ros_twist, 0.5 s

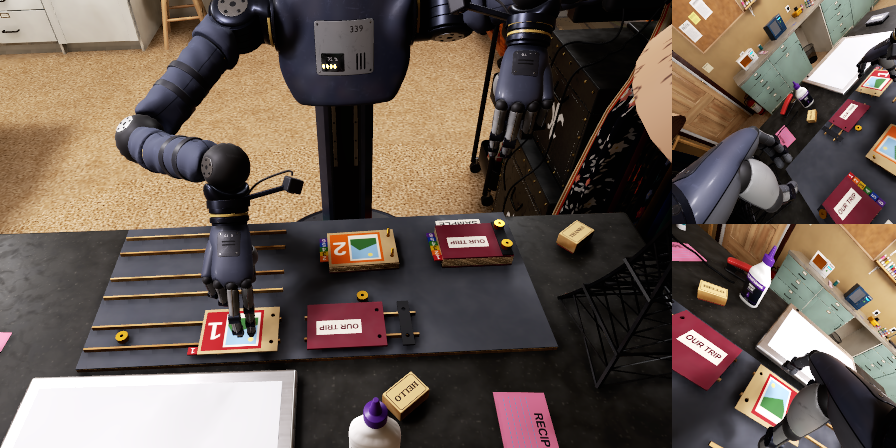R 642 -179 835, 1 0 -100, 100 2 1, 96, tips 15 -9 124, 24 101 126, 6 102 126, -10 40 66, -21 39 59. L 528 220 1049, 0 0 -100, -97 25 0, 26, tips 15 -26 124, 24 -67 125, 7 -67 125, -10 -41 66, -21 -39 60. Base. Camera 1180 -25 1491, -74 -1 -68, 2 100 -4

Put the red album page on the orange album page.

right_twist: {linear: {x: 0.024, y: -0.029, z: -0.051}, angular: {x: 0.00, y: 0.00, z: 0.00}}
right_gripper: {position: 0.096}
right_thumb: {thumb_x: 0.000, thumb_y: 0.000, thumb_z: 0.000}
right_index: {index_x: 0.000, index_y: 0.000, index_z: 0.000}
right_middle: {middle_x: 0.000, middle_y: 0.000, middle_z: 0.000}
right_ring: {ring_x: 0.000, ring_y: 0.000, ring_z: 0.000}
right_little: {little_x: 0.000, little_y: 0.000, little_z: 0.000}
left_twist: {linear: {x: 0.000, y: 0.000, z: 0.000}, angular: {x: 0.00, y: 0.00, z: 0.00}}
left_gripper: {position: 0.026}
left_thumb: {thumb_x: 0.000, thumb_y: 0.000, thumb_z: 0.000}
left_index: {index_x: 0.000, index_y: 0.000, index_z: 0.000}
left_middle: {middle_x: 0.000, middle_y: 0.000, middle_z: 0.000}
left_ring: {ring_x: 0.000, ring_y: 0.000, ring_z: 0.000}
left_little: {little_x: 0.000, little_y: 0.000, little_z: 0.000}
cmd_vel: {linear: {x: 0.000, y: 0.000}, angular: {z: 0.000}}
